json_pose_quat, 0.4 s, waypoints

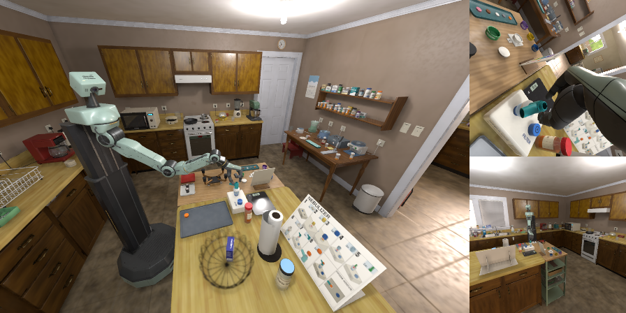R 843 250 1101, 28 -20 -94, 67 74 4, 21, tips 20 28 148, 20 85 150, 8 51 87, -13 48 78. Base. Camera 1127 -620 1822, -28 83 -49, 94 33 1
{"arm": {"position": [0.843, 0.250, 1.101], "rotation": [0.168, 0.355, 0.919, -0.044], "gripper": 0.021, "thumb": [0.020, 0.028, 0.148], "index": [0.020, 0.085, 0.150], "middle": [0.008, 0.051, 0.087], "ring": [-0.013, 0.048, 0.078]}, "base": [0.000, 0.000, 0.000]}

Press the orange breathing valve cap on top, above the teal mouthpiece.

{"arm": {"position": [0.801, 0.210, 1.125], "rotation": [0.167, 0.306, 0.937, -0.036], "gripper": 0.026, "thumb": [0.020, 0.024, 0.148], "index": [0.020, 0.088, 0.150], "middle": [0.008, 0.052, 0.090], "ring": [-0.013, 0.048, 0.080]}}
